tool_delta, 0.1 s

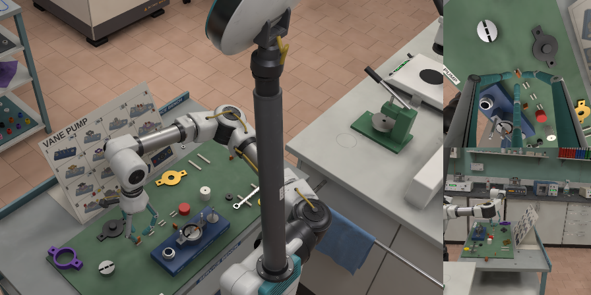R -193 1309 904, 0 100 0, 23 0 97, 26, tips 0 -20 200, 17 9 200, -17 9 200. Camera 1375, 3 72 70, 100 -5 0

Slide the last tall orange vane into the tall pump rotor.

R500500517500500501501t500500500i500500500m500500500
